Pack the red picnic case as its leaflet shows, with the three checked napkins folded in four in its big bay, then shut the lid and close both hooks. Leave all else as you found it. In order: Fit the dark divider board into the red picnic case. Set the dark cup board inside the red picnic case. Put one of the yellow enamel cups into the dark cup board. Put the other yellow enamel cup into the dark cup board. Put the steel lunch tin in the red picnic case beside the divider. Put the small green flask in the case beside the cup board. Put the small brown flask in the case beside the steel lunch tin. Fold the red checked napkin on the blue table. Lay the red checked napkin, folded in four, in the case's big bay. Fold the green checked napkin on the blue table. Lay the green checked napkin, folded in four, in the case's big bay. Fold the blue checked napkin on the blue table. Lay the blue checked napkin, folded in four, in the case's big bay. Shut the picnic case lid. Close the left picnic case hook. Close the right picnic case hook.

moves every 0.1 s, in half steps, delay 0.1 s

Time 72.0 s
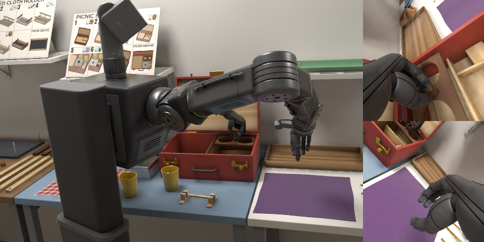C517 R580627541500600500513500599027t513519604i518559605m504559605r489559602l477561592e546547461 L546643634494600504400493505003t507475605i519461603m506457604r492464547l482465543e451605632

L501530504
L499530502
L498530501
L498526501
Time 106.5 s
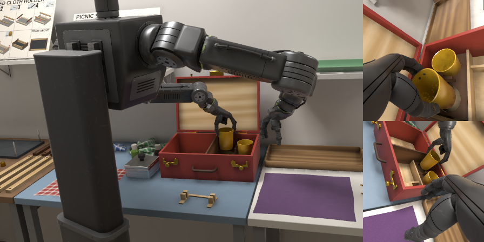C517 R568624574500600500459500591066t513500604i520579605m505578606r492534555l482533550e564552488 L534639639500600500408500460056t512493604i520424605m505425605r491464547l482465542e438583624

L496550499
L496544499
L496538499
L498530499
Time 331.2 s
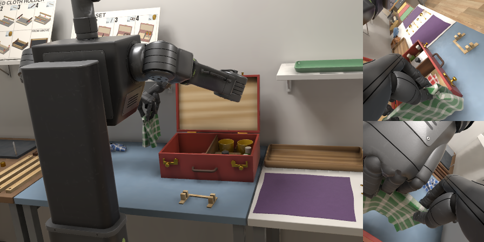C517 R464609638500600500404500528000t512528605i517541605m507541605r492536547l482535543e536577579 L460609616500600500404500528000t510470605i518458605m502457605r491464547l482465543e366581632

hold
hold
hold
hold
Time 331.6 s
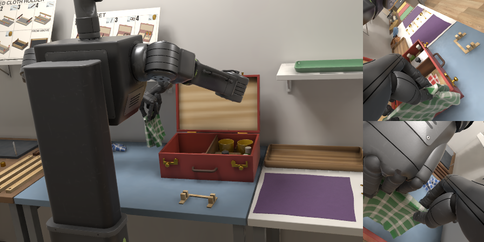C517 R464609638500600500404500528000t512528605i517541605m507541605r492536547l482535543e536577579 L461610616500600500404500528000t510470605i518458605m502457605r491464547l482465543e367581632

hold
hold
hold
hold
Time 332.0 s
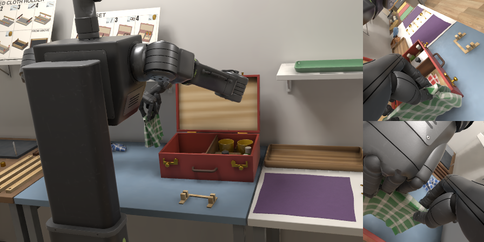C517 R464609638500600500404500528000t512528605i517541605m507541605r492536547l482535543e536577579 L461610616500600500404500528000t510470605i518458605m502457605r491464547l482465543e367581632

hold
hold
hold
hold
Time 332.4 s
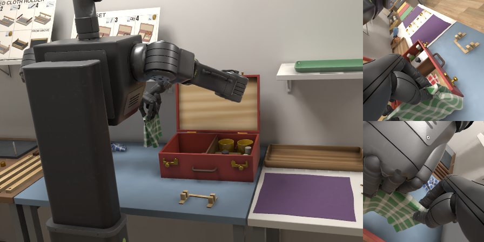C517 R464609638500600500404500528000t512528605i517541605m507541605r492536547l482535543e536577579 L460610616500600500404500528000t510470605i518458605m502457605r491464547l482465543e367581632

hold
hold
hold
hold
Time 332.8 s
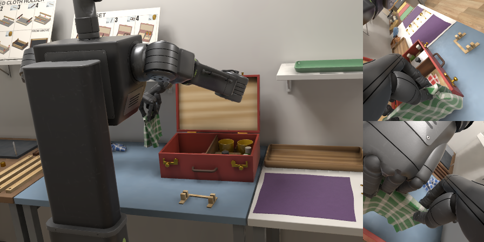C517 R464609638500600500404500528000t512528605i517541605m507541605r492536547l482535543e536577579 L460610616500600500404500528000t510470605i518458605m502457605r491464547l482465543e367581632

hold
hold
R504498499 L504498499
R512500499 L512498499
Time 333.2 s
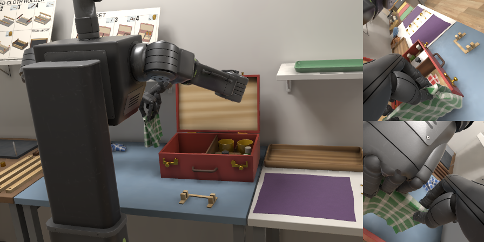C517 R464609638500600500404500528000t512528605i517541605m507541605r492536547l482535543e536577579 L460610616500600500404500528000t510470605i518458605m502457605r491464547l482465543e367581632

R525500499 L525500499
R537500500 L537500500
R550500500 L552500500
R561500501 L561500501
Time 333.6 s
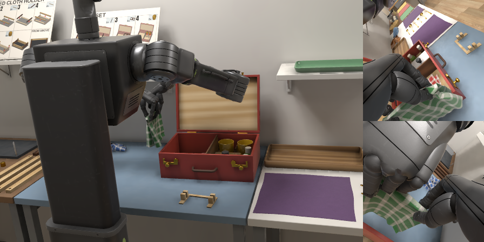C517 R468610638500600500404500528000t512528605i517541605m507541605r492536547l482535543e538576577 L464610617500600500404500528000t510470605i518458605m502457605r491464547l482465543e372581633

R567500502 L565500502
R567500502 L567500502
R568500504e525480478 L567500502
R568500504e528470480 L567500502
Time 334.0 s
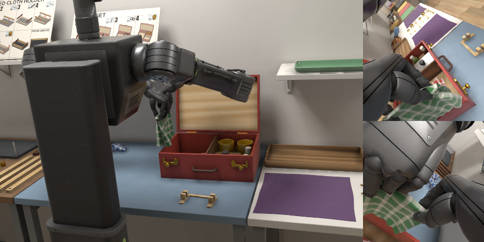C517 R478610639500600500404499528000t512528605i517541605m507541605r492536547l482535543e542575573 L474610617500600500404500528000t510470605i518458605m502457605r491464547l482465543e382581633

R568500504e526472480 L568500504
R569498503e522478481 L568498504
R569500503 L567498502e565482502
R568498504 L567498502e564472505
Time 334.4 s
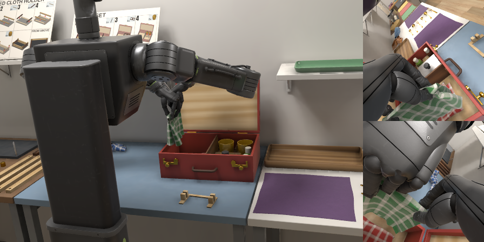C517 R489610640500600500404500528000t512528605i517541605m507541605r492536547l482535543e546571569 L485610618499600500404499528000t510470605i518458605m502457605r491464547l482465543e392580633

R567500502 L567500502e563470503
R565500502e513486486 L567502502
R567504502e515478487 L565504502
R565508502e512480490 L565508502
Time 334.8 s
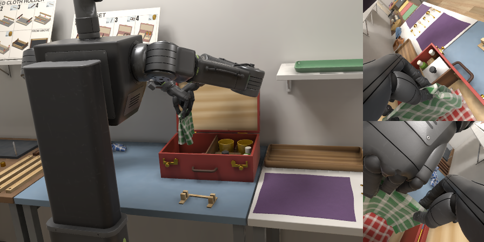C517 R500610640500600500404499528000t512528605i517541605m507541605r492536547l482535543e549569567 L496610619499600500404499528000t510470605i518458605m502457605r491464547l482465543e402576633

R561520501 L561518501
R554530501 L554530499
R541544499 L541544497
R530554496 L530554496
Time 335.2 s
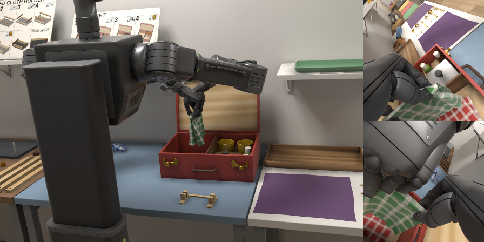C517 R510614641499600500404499528000t512528605i517541605m507541605r492536547l482535543e550568565 L507614619499600500404499528000t510470605i518458605m502457605r491464547l482465543e411577630

R523560493 L523560493e524514483
R523562492 L521560492e523504487
R524558491 L523558492e528494490
R526554490 L524554491e532490489
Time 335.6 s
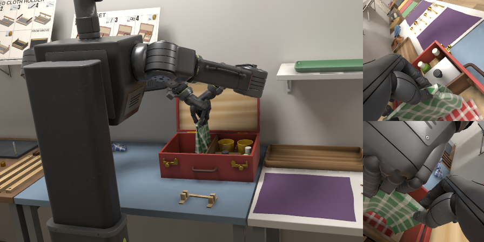C517 R514623640499600500404500528000t512528605i517541605m507541605r492536547l482535543e549572563 L510623618500600500404500528000t510470605i518458605m502457605r491464547l482465543e415578628

R524548491 L524548491e531496485
R519542493 L521542492
R512534492 L513534494
R505528495 L505528496
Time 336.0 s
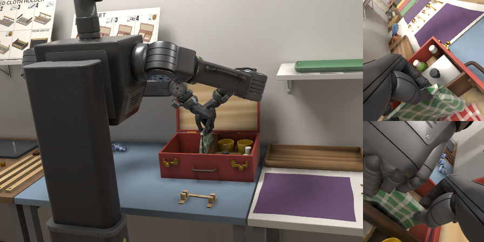C517 R518630639499600500404499528000t512528605i517541605m507541605r492536547l482535543e548574563 L514631617500600500404499528000t510470605i518458605m502457605r491464547l482465543e419578625

R501520498 L499522498
R499514498 L498514499
hold
L499502496
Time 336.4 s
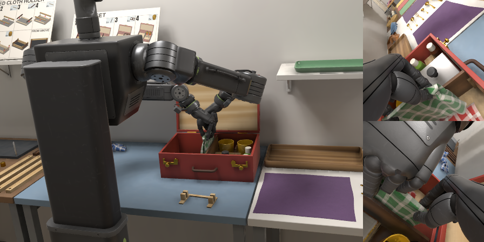C517 R519634639500600500404500528000t512528605i517541605m507541605r492536547l482535543e548575563 L515634617500600500404500528000t510470605i518458605m502457605r491464547l482465543e419580624

R498500499
hold
L498498499
hold
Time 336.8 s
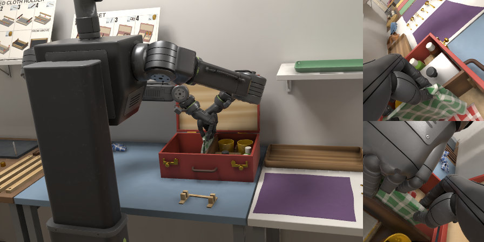C517 R519634639500600500404500528000t512528605i517541605m507541605r492536547l482535543e548576563 L515634617500600500404500528000t510470605i518458605m502457605r491464547l482465543e420580624

hold
hold
L496498499
R496498499
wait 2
L495498497
hold
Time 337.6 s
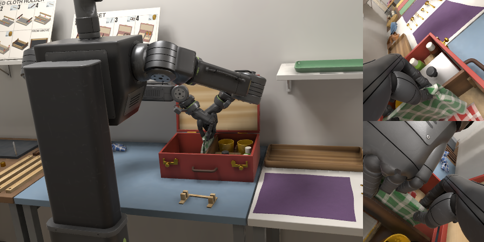C517 R519634639500600500404500528000t512528605i517541605m507541605r492536547l482535543e548576563 L515634617500600500404500528000t510470605i518458605m502457605r491464547l482465543e419580624

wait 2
L498498499
R499500498 L499500498
R503502497 L503502497
R499506496 L499506498
R491512498 L492512500501500502500
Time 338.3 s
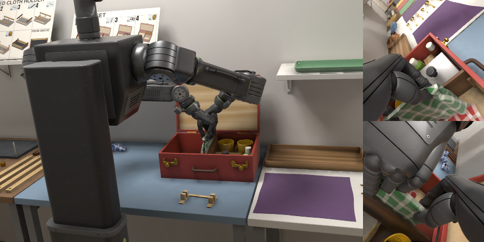C517 R519635639500600500404500528000t512528605i517541605m507541605r492536547l482535543e548576563 L515635617500600500404500528000t510470605i518458605m502457605r491464547l482465543e420580624

R476518505501500502500 L476518503501500504500
R461522509501500504500 L461524509502500506500
R451526512 L451528512502500508500
R449530512502500506500 L449532512503500510500
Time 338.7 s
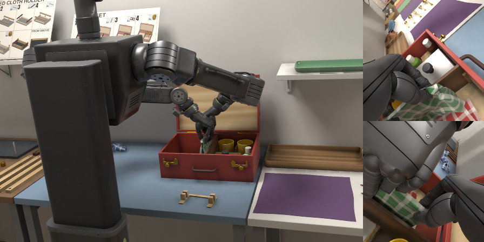C517 R515638640498600500404498528000t512528605i517541605m507541605r492536547l482535543e546578564 L511638618497600501404497528000t510470605i518458605m502457605r491464547l482465543e417581625

R451536512502500506500 L451536512503500510500
R453540511502500508500 L453540511503500510500
R453540511504500505500e475522522 L453542511503500510500
R453542511504500505500 L453542511503500510500
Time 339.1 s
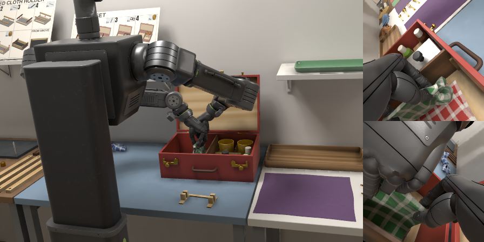C517 R508644642495600501404495528000t512528605i517541605m507541605r492536547l482535543e542582567 L504644620492600502404492528000t510470605i518458605m502457605r491464547l482465543e413583626

R453542511 L455542509503500510500
R455542511501500504500 L455542511503500510500e482508503
R455542511501500504500 L455544511502500508500e480508504
R455542511 L455544511502500506500
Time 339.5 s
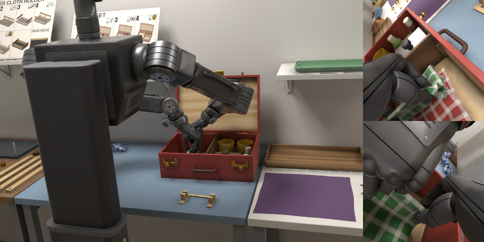C517 R501651644492600502404492528000t512528605i517541605m507541605r492536547l482535543e538586570 L497651622487599504405487528000t510470605i518458605m502457605r491464547l482465543e409585626

R455542511503500503500 L457544510502500506500
R457540510 L459542510
R463536508 L463536508501500504500
R469530507501500502500 L469530507501500504500
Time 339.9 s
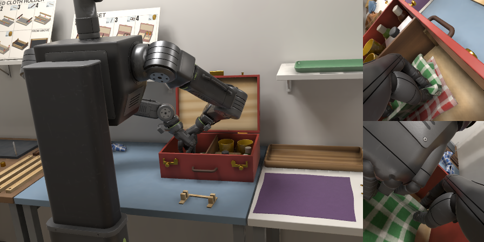C517 R495658646491600503404490528000t512528605i517541605m507541605r492536547l482535543e533590573 L491658624485599504405484528000t510470605i518458605m502457605r491464547l482465543e406587626

R474524505 L474522505
R482516503 L482516503
R488508501 L488510501
R494504500
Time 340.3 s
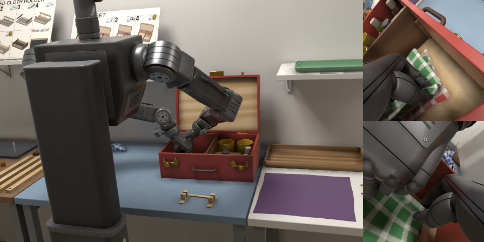C517 R492661647490599503404490528000t512528605i517541605m507541605r492536547l482535543e530591574 L488661625484599505406483528000t510470605i518458605m502457605r491464547l482465543e404588626

hold
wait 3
Rm497490495
Rt502517494i501493497m498495496r500500501l500500501 Lt504482493i500507497m503506496r500500501l500500501
Rt501504498i502504500m499506499r500499505l501498503 Lt503496498i502495500m503496499r500501503l501501504
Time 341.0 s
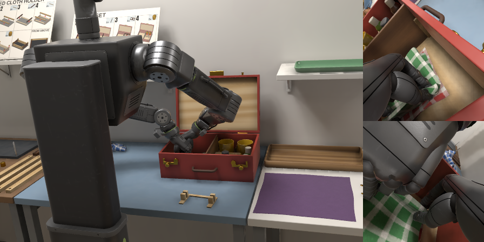C517 R491661647490599503404490528000t512528605i517541605m507541605r492536547l482535543e529592574 L487661625484599505406483528000t510470605i518458605m502457605r491464547l482465543e404588626

Rt500495500i502514501m499514500l501498506 Lt502506499i502486501m502488500r500502507l501503505
Rt500493500i502518501m499514500r500499506 Lt502507499i501483501m501487500r500501504l500501505
Ri501513500r500499504 Lt501508500i501485499m500489500
Ri501504499 Lt500504500i500495499m500496500r500500502l500500502
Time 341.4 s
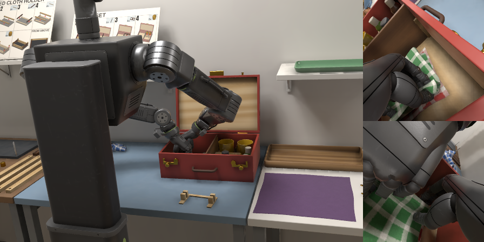C517 R491661647490599503404490528018t513524604i520555606m506555605r492534553l482533549e529592574 L487661625484599505406483528017t513475604i520446606m505446605r492466552l482467548e404588626

Rt500499500m500501500l500500501 Li500500499
Ri500499500r500500501
R498496499 Lr500500501
L498496499r500500501
hold
